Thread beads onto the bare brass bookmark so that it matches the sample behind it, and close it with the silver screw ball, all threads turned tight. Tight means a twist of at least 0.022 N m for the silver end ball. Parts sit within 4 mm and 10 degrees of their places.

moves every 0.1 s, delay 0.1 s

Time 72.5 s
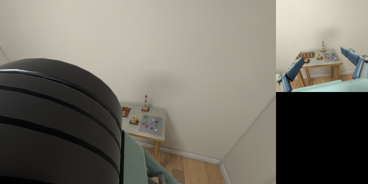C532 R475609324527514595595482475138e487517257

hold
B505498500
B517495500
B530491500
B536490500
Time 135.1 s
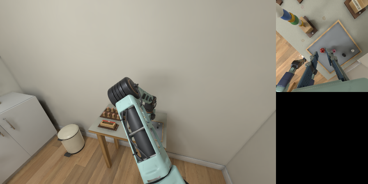C532 R519674396498600501564501577033e489552331

R501504500500500499500
hold
hold
hold
hold
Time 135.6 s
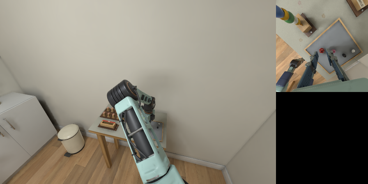C532 R519676396500600500563500577033e487555332

hold
R500506500
R500511500
R500514500
R500513500e497509504
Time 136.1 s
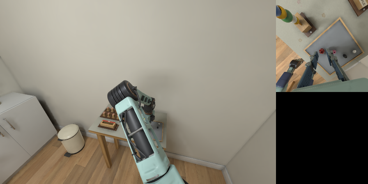C532 R519679396500600500563500577033e487557334

R500509500
R500506500
hold
R500501500
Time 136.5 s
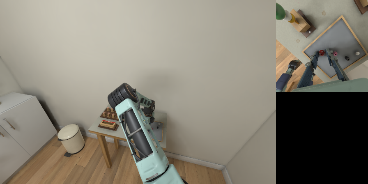C532 R519683396500600500563500577033e486559335

R500500499500500500489
hold
R500500500
hold
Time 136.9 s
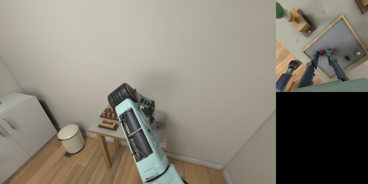C532 R519683396500600500563500577024e486559335

hold
hold
R499488500
R497474501
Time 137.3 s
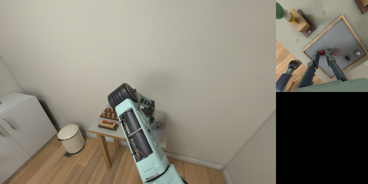C532 R519681396500600500563500577024e486558334

R492462503
R486457505
R479456507
R475456509
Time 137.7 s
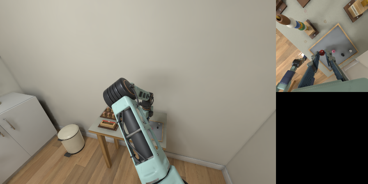C532 R513663398500600501563500577024e484549327

R474458510
R473458510
R474459509e494494490
R475461509e495496492
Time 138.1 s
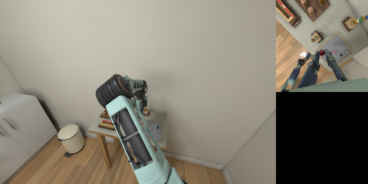C532 R502646401500600500563500577024e482545322

R481471507
R489481504
R494490502
R497496502
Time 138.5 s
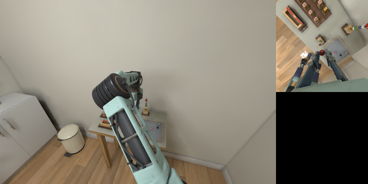C532 R495634404500600500563500577024e481543320

hold
R499500500
hold
hold
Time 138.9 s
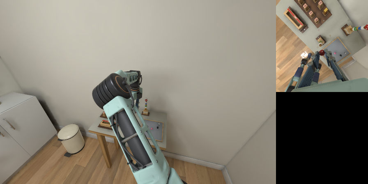C532 R495634404500600500563500577024e481544320

hold
R496500504
R491500507
R489501509
R491501508
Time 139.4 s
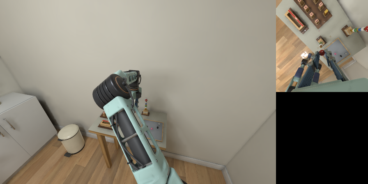C532 R492634406500600500563500577024e481546321

R495502505
R497503502
R499505501
R500508500
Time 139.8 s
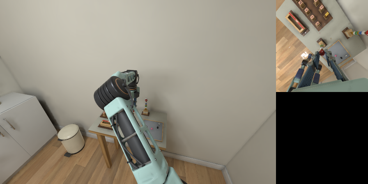C532 R490635408500600500563500577024e481547322

R501512500
R500515500
R500510500
R500503500
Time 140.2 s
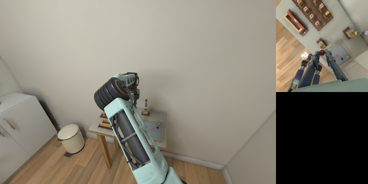C532 R490640408500600500563500577024e480549324

hold
hold
R500500500500500500508
hold
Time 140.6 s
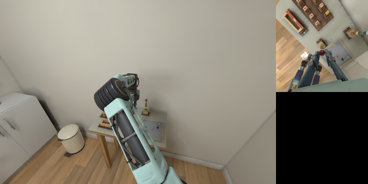C532 R490640408500600500563500577024e480549324

hold
hold
hold
hold
R511497493
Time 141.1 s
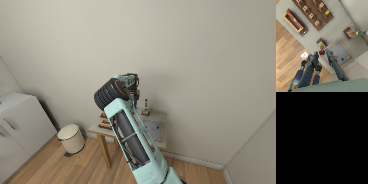C532 R490640408500600500563500577032e480549324

R522497487500497500492
R531505491500480500500
R535517500500462500500
R538524507499454500500e523503517
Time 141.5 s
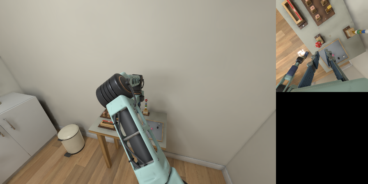C532 R503643405500600500537500593024e486544324

R538525508499453500500e524507520
R538527509500452500500
R539528510500452500500
R539528509500452500500
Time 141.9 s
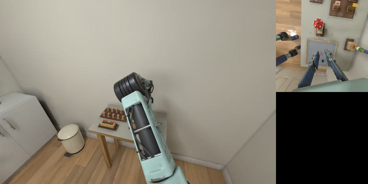C532 R518653409500600499475501597024e494547331

R536526509501452501500
R535525508501451501500
R534524508500453500500
R534524509500453500500
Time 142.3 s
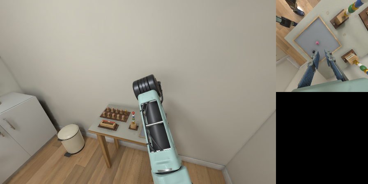C532 R535666413500600499412500548024e513553341

R534525509501454500500e530517513
R528519507501463500500
R518512504501475500500
R509506502500487500500
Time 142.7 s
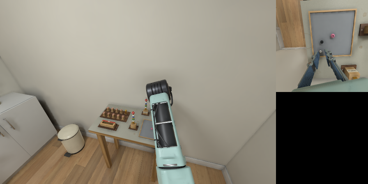C532 R547674416500600500400500498024e522559345

hold
R500501500
hold
hold
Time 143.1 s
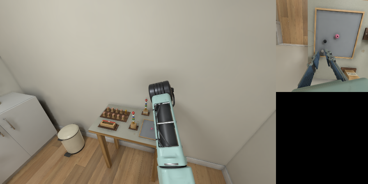C532 R548675416500600500400500490024e525560346

R500500500
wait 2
R500506500
R499511500
R499513501
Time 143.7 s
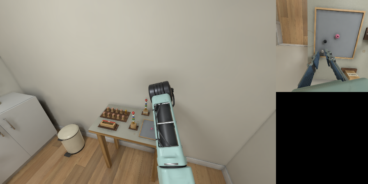C532 R548677416500600499400500490024e525560346

R500512501
R500509500
R500506500
hold
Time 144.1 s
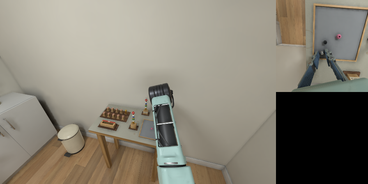C532 R548682417500600500400500490024e525564347

R500501500
R500500500501500500488
hold
R500500501500500500500
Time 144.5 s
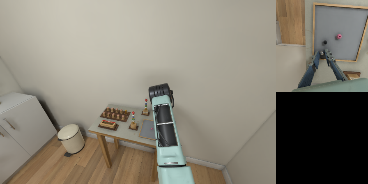C532 R548682417500600500400500490019e525564347

hold
hold
R500500500500500500496
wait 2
R499486499
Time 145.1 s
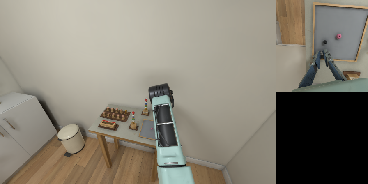C532 R548682417500600500400500490014e525564347

R496472499500497500500
R487464497500484500500
R477464494499470500500
R469466492499460500500
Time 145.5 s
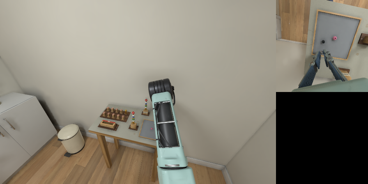C532 R544670416500600501403500474014e524557344

R464468491499454500500
R462470491500452500500e491476483
R462471491500452500500e492478484
R462471490499452500500e495480485
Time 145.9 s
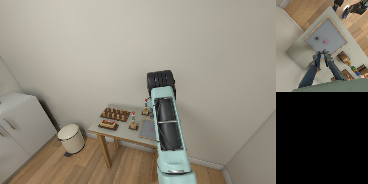C532 R526654411500600501451501413014e520542334

R463471491499453500500e497483486
R463471491499452501500e498485486
R463472491499452501500
R465475492499453501500
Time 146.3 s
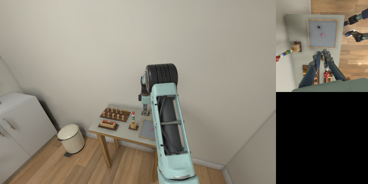C532 R512643407500600500513500401014e519536329

R467479493500453500500
R466483494500455500500
R464486494500458501500
R470494496500467501500
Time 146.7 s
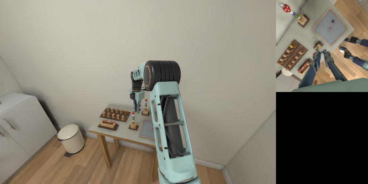C532 R495633404500600500579500439014e518532325

R477500497499476500500
R487502499499488500500
R495501500
R499500500500500501500
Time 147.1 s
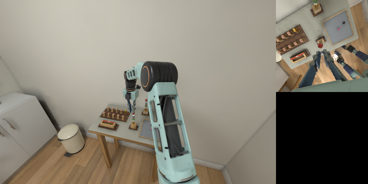C532 R488634403501600500591499458014e516533326

hold
hold
hold
hold
R503500505
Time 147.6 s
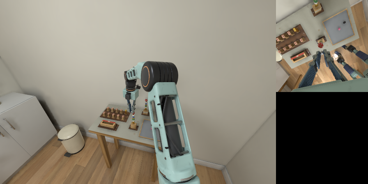C532 R488634403500600500591500458014e516533326

R505501510
R506501512
R505502510
R503502507501500500500
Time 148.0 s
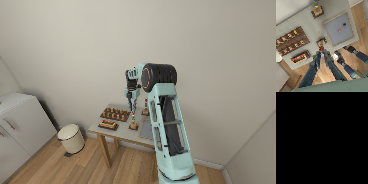C532 R490634408500600499591500458014e517536329

R501503503
R500504501
R500504500
R500504500
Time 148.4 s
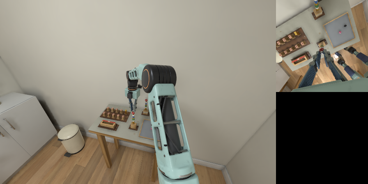C532 R490636408500600500591500458014e517537330

R500503500
R500503500
R500504500500502500500
R500503500500513500500
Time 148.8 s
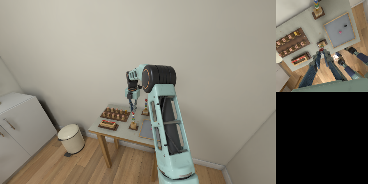C532 R490636409500600500591500458015e517537330

R500502500500527500500
R500502500499542500500
R500502500499554500500
R500502500500559499500
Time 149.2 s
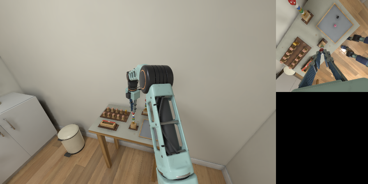C532 R490636409499600500551500414014e513537329

R500502500500559499500e482501496
R500502500500558500500
R500502501500559500500
R500501501499559500500
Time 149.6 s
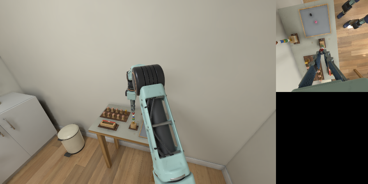C532 R490636409500600501475501403014e508537328

R500501500499559500500
R500501500500559500500
R501501500500558499500
R501501500500559499500
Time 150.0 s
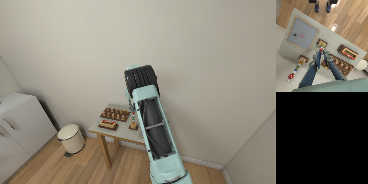C532 R491636409500600500405500468014e501538327

R500501501500559500500
R500501500500558500500e483505498
R500501500500558500500
R500501500500558500500
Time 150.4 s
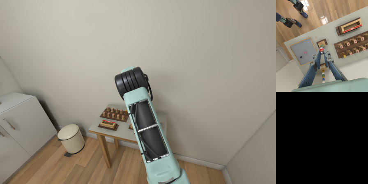C532 R491637409500600500416500555014e494540325

R501500500500558500500
R501500500500558499500
R500500500500558499500
R500500500501558500500
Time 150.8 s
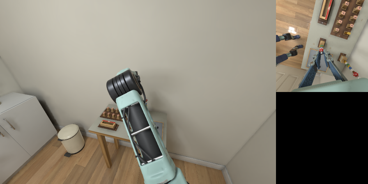C532 R491637409500600500490500600014e489543325

R500500500501558500500
R500500500500559500500e484510498
R500500500500556499500
R500500500500547499500
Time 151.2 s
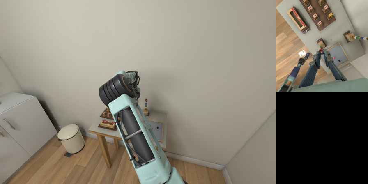C532 R491637408500600500570500571014e483547324

R500500500500535500500
R500500500500519500500
hold
hold
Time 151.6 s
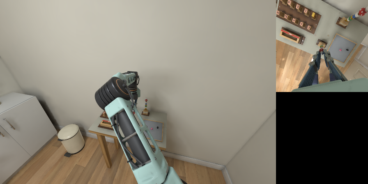C532 R491637408500600500590500544014e481548323

R500500500500500500510
R500500500500500500509
hold
R500500500
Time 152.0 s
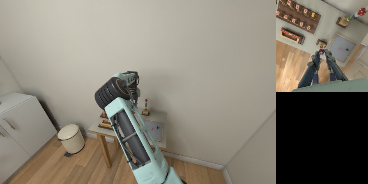C532 R491637408500600500590500544023e481548323

R500500500500498500500
R500500500500487500500
R500500500500472500500
R500500500500458500500
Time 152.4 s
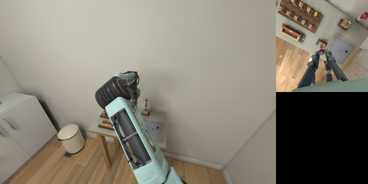C532 R491637408500600500578500563023e482547324

R500500500500447500500
R500500500500443500500
R501500500500442500500e512493502
R500500500499441501500
